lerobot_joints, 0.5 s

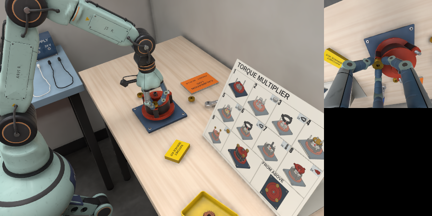R joints 5 11 110 1 49 -50, 418 -41 99, 1 0 -100, 72 69 0, 21, tips 0 -18 146, 16 9 146, -15 10 146. Torso joints 228. Base. Camera 122 -908 791, 27 74 -62, 89 -44 -14
{"j1.pos": 5.4, "j2.pos": 10.8, "j3.pos": 110.5, "j4.pos": 0.9, "j5.pos": 48.6, "j6.pos": -50.0, "grip.pos": 14, "thumb_x.pos": 0.0, "thumb_y.pos": -18.3, "thumb_z.pos": 146.0, "index_x.pos": 16.1, "index_y.pos": 8.6, "index_z.pos": 145.9, "middle_x.pos": -15.3, "middle_y.pos": 9.9, "middle_z.pos": 145.8, "t1.pos": 227.7, "forward.pos": 0.0, "left.pos": 0.0, "turn_left.pos": 0.0}

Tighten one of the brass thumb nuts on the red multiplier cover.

{"j1.pos": 5.3, "j2.pos": 10.8, "j3.pos": 110.3, "j4.pos": 0.7, "j5.pos": 48.8, "j6.pos": 18.9, "grip.pos": 4, "thumb_x.pos": 0.0, "thumb_y.pos": 4.6, "thumb_z.pos": 132.8, "index_x.pos": -11.8, "index_y.pos": -7.1, "index_z.pos": 127.2, "middle_x.pos": 10.3, "middle_y.pos": -6.3, "middle_z.pos": 126.9, "t1.pos": 227.8, "forward.pos": 0.0, "left.pos": 0.0, "turn_left.pos": 0.0}
